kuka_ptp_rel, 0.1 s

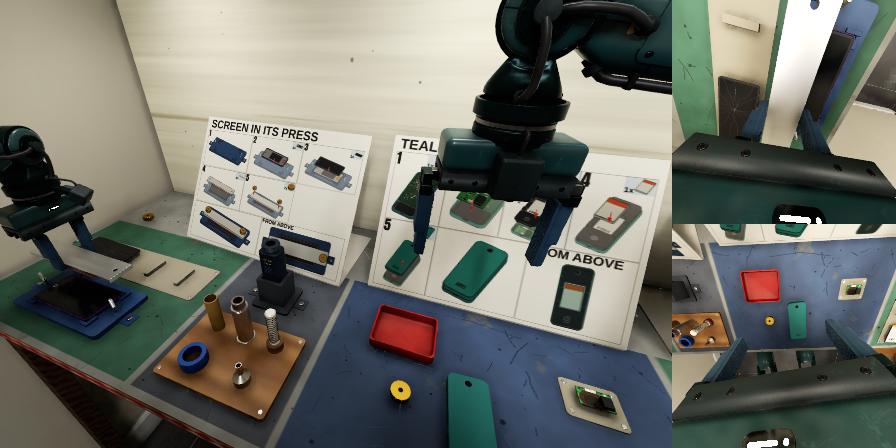R joints 120 29 -92 98 -62 98 -109, 407 -88 227, 0 0 -100, 0 -100 0, 110. L joints 115 66 -122 58 -77 87 68, 474 585 74, 1 0 -100, -98 19 -1, 44. Torso joints 266. Base. Camera 118 16 417, 84 15 -52, 18 -98 0

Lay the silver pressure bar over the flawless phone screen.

L: PTP_REL {A1 0.20, A2 0.33, A3 -0.02, A4 0.57, A5 -0.20, A6 -0.05, A7 0.30}
L: GRIP(33.2)
